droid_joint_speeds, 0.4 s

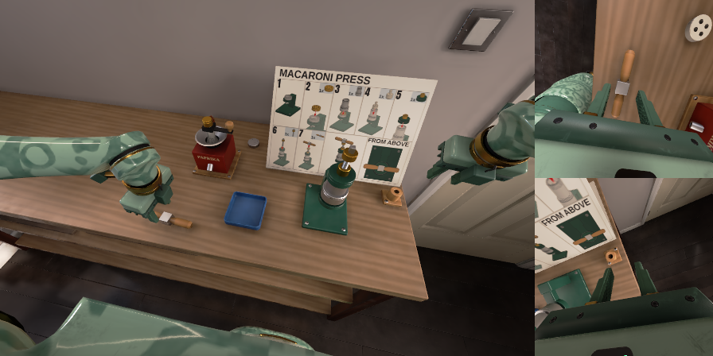R joints 99 62 -99 113 -136 89 37, 506 -314 1009, 34 -6 -94, -16 -99 1, 38. L joints 87 70 -105 127 -144 97 118, 356 337 903, 3 17 -98, 100 -7 2, 46. Torso joints 351. Base. Camera 135 14 1381, 61 12 -78, 19 -98 0

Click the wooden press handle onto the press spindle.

[0.00, 0.00, 0.00, 0.00, 0.00, 0.00, 0.00, 0.66, -0.06, -0.03, -0.01, -0.03, -0.03, -0.05, 0.04, 0.59, 0.000, 0.000, 0.000, 0.000]
